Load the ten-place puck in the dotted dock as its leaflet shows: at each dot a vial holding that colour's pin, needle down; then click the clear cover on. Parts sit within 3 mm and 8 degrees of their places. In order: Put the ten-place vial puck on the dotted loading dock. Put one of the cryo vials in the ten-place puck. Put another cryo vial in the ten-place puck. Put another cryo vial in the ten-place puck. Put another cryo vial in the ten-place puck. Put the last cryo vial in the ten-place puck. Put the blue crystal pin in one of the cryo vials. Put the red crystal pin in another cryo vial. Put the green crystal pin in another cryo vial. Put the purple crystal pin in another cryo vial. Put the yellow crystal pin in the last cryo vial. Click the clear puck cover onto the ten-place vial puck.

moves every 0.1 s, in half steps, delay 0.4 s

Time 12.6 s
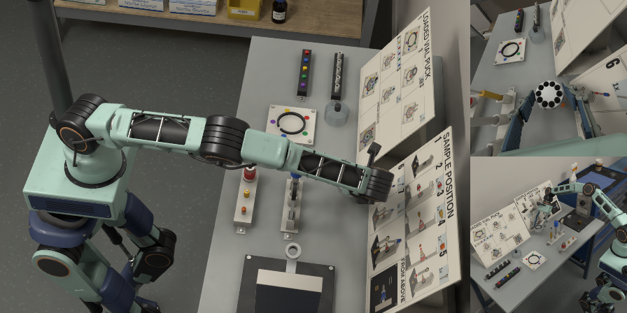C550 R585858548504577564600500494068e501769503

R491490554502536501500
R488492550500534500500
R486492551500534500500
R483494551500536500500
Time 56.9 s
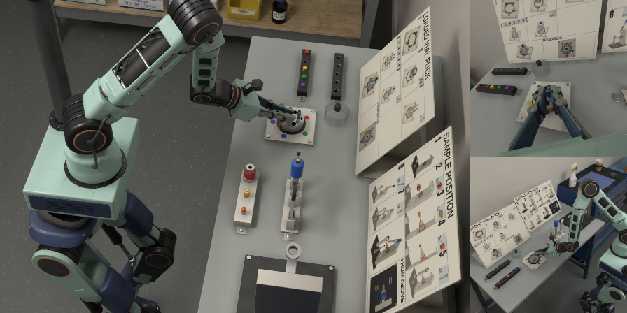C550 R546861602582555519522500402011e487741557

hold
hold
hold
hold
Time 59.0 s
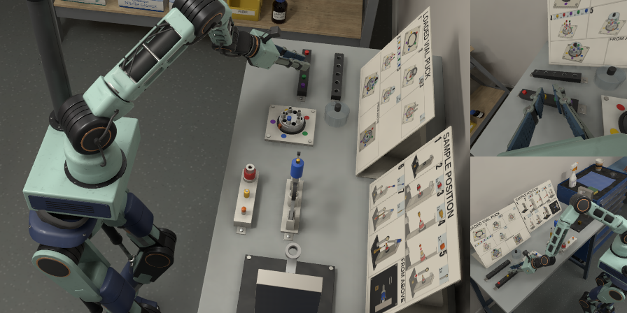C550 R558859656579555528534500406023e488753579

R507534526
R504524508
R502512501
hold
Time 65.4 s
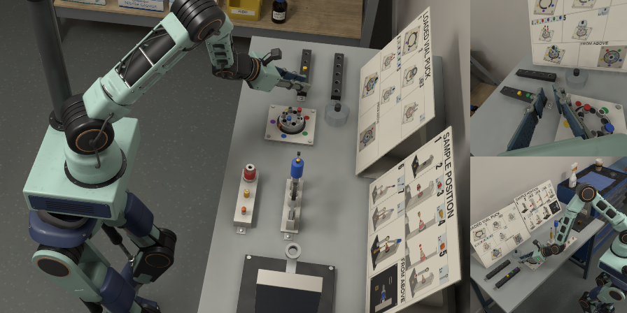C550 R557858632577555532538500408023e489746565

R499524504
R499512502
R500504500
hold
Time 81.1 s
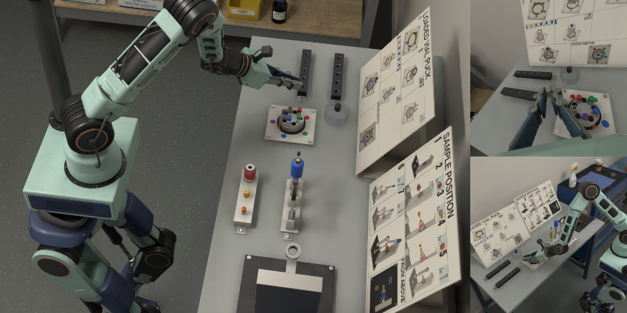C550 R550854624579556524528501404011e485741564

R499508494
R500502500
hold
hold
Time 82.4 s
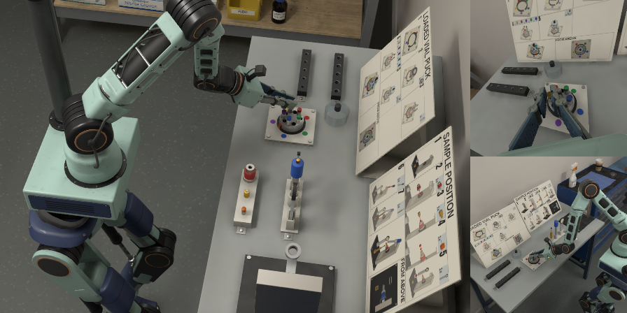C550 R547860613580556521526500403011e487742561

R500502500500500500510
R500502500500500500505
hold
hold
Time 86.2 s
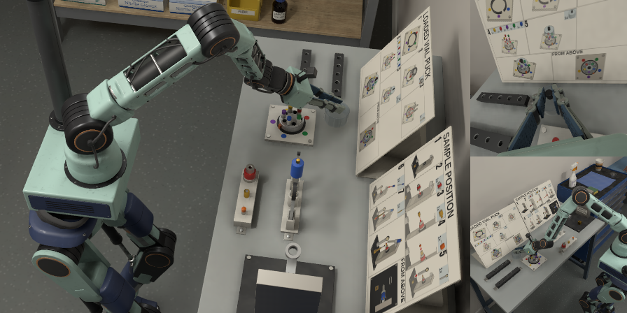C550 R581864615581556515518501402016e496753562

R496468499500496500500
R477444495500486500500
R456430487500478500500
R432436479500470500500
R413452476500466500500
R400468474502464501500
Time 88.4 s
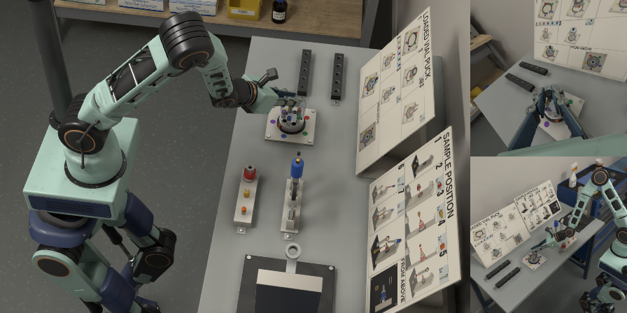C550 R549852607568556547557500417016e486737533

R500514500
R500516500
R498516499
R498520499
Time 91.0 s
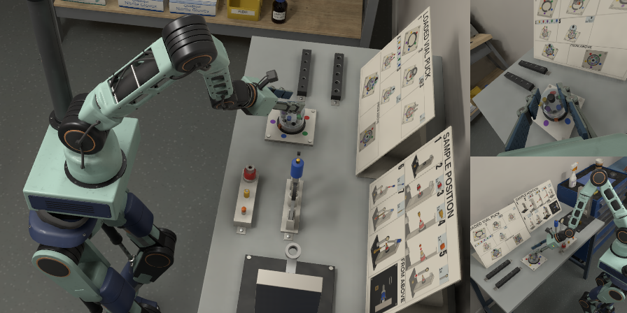C550 R549850606568557547556500417049e483735532

R489480491e475490483
R495490497e492498487
hold
hold
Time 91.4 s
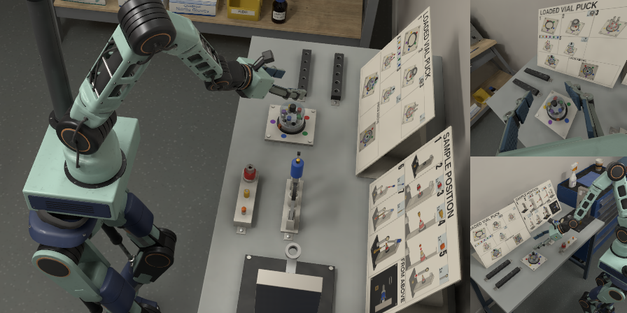C550 R544832604568557546556500417080e464723529

hold
hold
hold
hold
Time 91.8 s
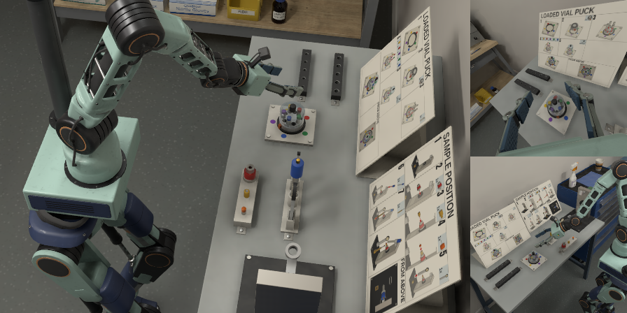C550 R542829602568557547556500417080e460721527

hold
hold
hold
hold
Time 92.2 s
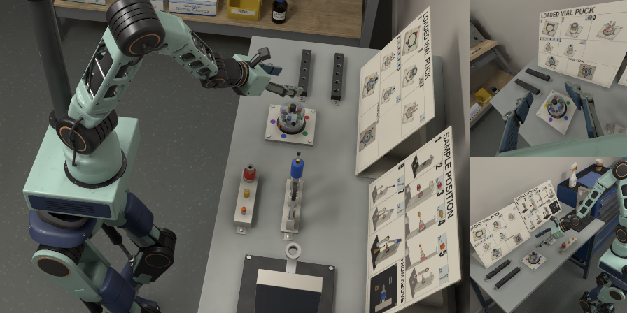C550 R542829602568557547556500417080e461721527

hold
hold
hold
hold
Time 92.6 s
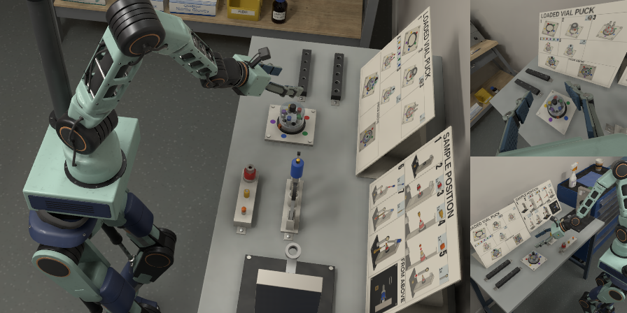C550 R542829602568557547556500417080e461721527

done
